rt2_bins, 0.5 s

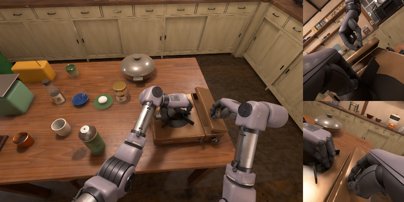R 651 -167 850, -4 30 -95, 95 30 6, 0, tips 15 42 123, 22 62 125, 5 47 122, -12 41 58, -27 38 53. L 674 -52 802, 17 -48 -86, -26 82 -51, 0, tips 15 -47 122, 21 -53 126, 5 -49 125, -11 -41 62, -27 -38 57. Base. Head 14 52. Camera 234 19 1406, 60 15 -78, 25 -97 0

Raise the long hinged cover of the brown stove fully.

0 140 93 141 173 142 130 255 128 128 128 128 129 128 128 129 129 128 129 127 128 129 126 128 128 128 128 128 128 255 128 128 128 128 128 128 128 128 128 128 128 128 128 128 128 128 128 128 128 128
